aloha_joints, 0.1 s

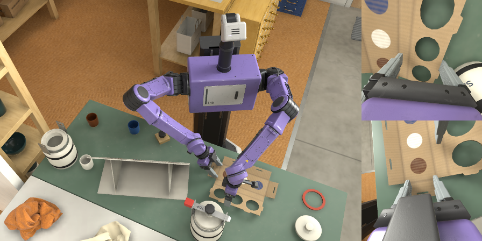R joints 132 35 34 131 -97 -17 35, 419 -55 19, 26 53 -81, 90 -43 0, 58. L joints 117 -2 47 68 -23 -77 -45, 558 -11 41, 1 0 -100, 90 -44 1, 94. Torso joints 698. Base. Camera 1181 -271 1485, -59 3 -81, 6 100 0
[2.034, -0.041, 0.815, 1.186, -0.407, -1.347, -0.780, 1.00, 2.311, 0.619, 0.586, 2.286, -1.699, -0.289, 0.602, 0.62, 0.698, 0.000, 0.000, 0.000]

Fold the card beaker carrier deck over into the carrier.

[2.103, -0.005, 0.827, 1.256, -0.374, -1.378, -0.762, 1.00, 2.279, 0.605, 0.591, 2.269, -1.727, -0.302, 0.633, 0.62, 0.697, 0.000, 0.000, 0.000]
